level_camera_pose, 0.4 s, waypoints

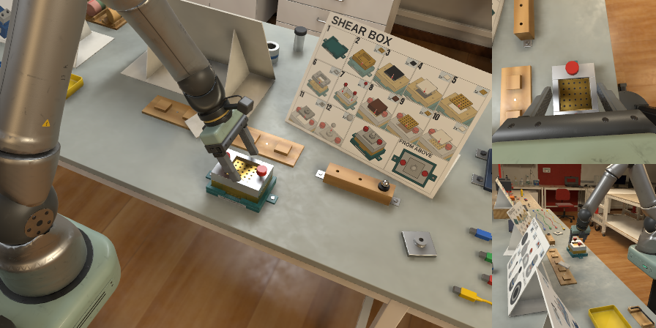R 29 718 683, 47 86 -22, -43 0 -90, 80. Base. Camera 802, 3 73 69, 100 -5 0
R507679421547586478457500410080 B500500500

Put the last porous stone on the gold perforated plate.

R504668427562578487472506404080
